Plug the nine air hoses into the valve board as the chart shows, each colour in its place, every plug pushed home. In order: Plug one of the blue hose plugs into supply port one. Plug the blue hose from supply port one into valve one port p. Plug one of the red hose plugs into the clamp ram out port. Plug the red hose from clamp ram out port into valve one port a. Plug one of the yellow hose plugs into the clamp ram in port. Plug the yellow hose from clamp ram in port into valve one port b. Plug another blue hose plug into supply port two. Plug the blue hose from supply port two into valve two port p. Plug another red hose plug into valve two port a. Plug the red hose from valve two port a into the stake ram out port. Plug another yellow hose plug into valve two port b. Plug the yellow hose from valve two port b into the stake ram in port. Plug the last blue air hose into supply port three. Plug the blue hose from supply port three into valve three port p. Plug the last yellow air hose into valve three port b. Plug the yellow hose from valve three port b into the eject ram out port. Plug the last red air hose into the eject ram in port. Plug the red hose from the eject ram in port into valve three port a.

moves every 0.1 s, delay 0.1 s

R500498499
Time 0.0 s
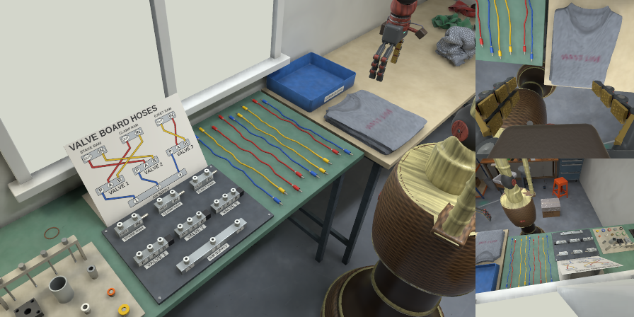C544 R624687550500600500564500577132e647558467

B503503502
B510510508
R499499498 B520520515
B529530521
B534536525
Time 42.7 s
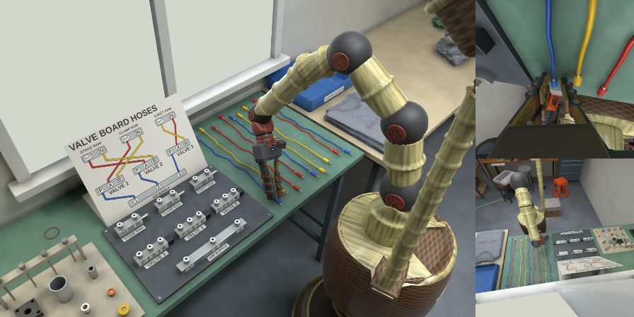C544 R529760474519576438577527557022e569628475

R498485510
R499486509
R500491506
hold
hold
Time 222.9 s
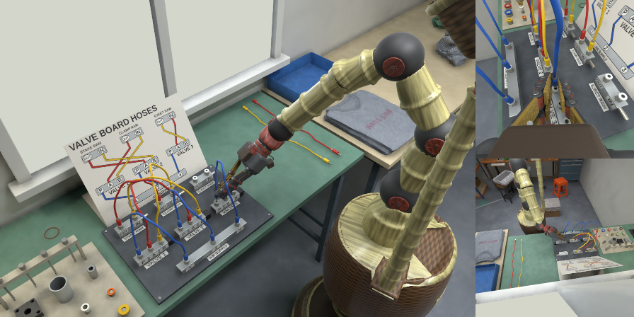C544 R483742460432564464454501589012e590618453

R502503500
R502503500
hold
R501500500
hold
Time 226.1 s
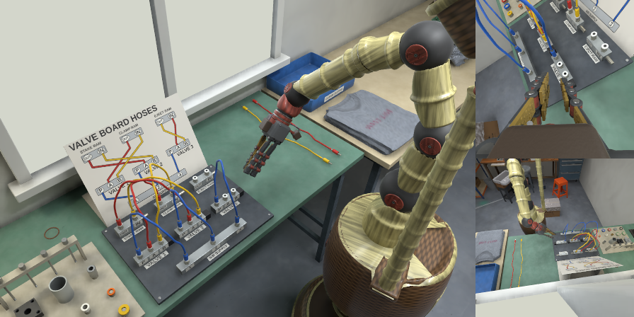C544 R508730476450576458470530591022e603610451

R538502531492507482500
R538503531493507482500
R537502531494507482500
R537502530494507481500
R537501530494508481500
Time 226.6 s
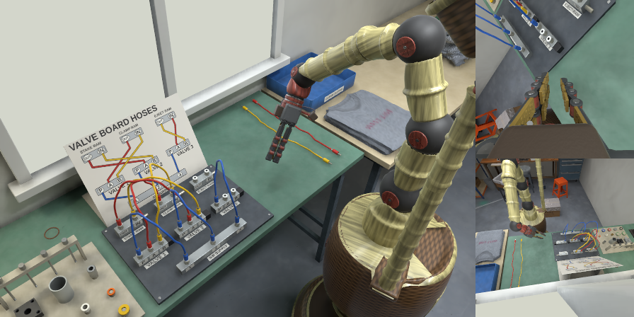C544 R526730490466581453492547588022e601611458

R538502530495508481500
R538503530495508481500
R537504530496508481500
R536505530496507481500
R536506530497507481500
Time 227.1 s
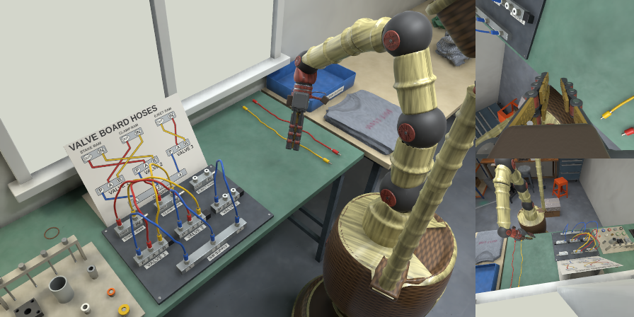C544 R546732507487584447524554581022e598613470

R536508530497507481500
R536511528498508481500
R535515526499507480500
R534519524499507480500
R532526518499507480500
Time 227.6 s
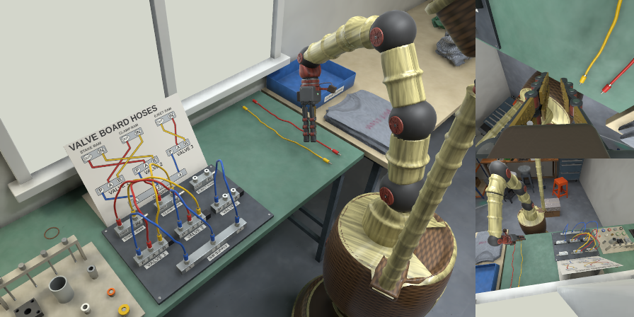C544 R565737522507582443551546573022e595619484

R529532511500507481500
R522534501501505484500
R514531494501504488500
R507520492501502493500
R503507496
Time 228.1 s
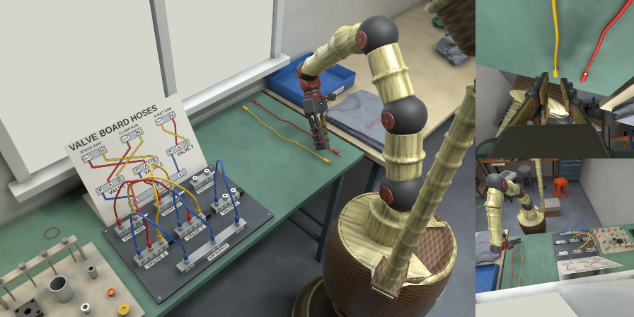C544 R577753527524576440570530565022e591628497

hold
hold
hold
hold
R499499498
hold
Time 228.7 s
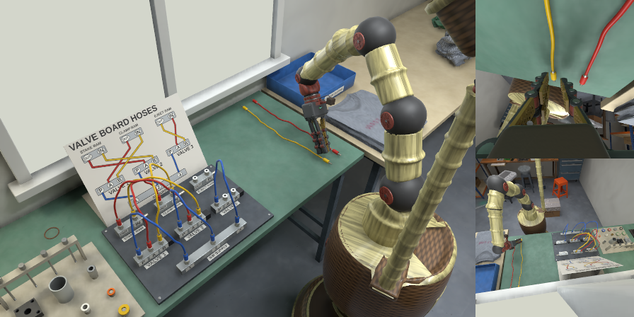C544 R578755526526576440571527565022e590629498

hold
hold
R501504495500499500500
R502509491500497500500
R503512489
R504509490
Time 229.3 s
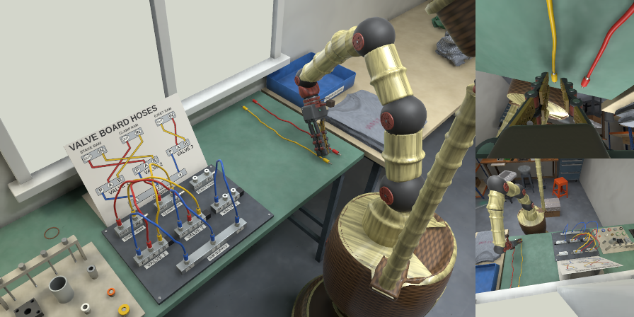C544 R578758524527576441569527567022e589630498

R504506493
R502503496
R501501498
R501500498500500500478
hold
hold
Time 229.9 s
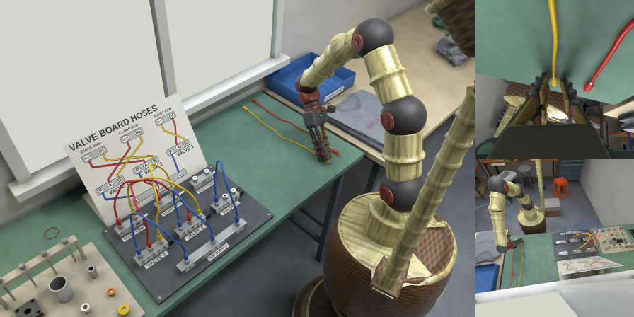C544 R579761522527576441569527567022e589630498

hold
R500500498
hold
hold
hold
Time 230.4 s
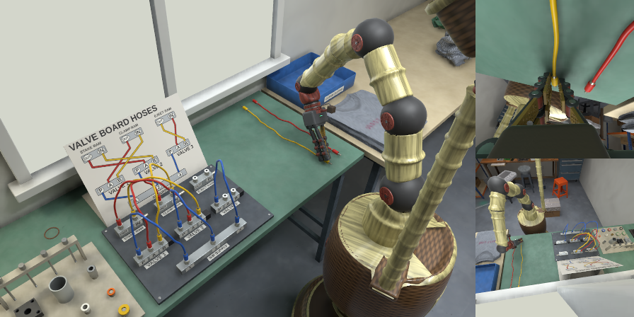C544 R579761521527576441569528567013e589630498

hold
hold
hold
hold
R501483499501499503500
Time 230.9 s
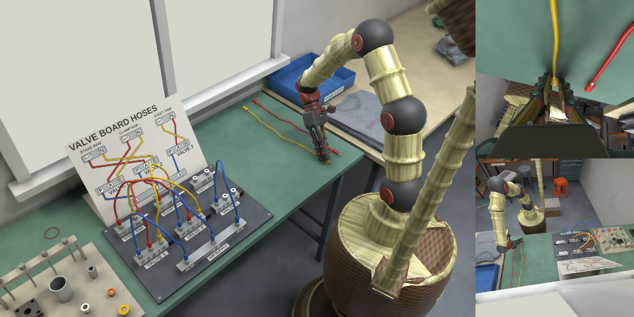C544 R579761521527576440569528567012e589630498

R499466498502498507500
R496452495503497513500
R492450490503496517500
R485450488503495519500
R479453486504495519500
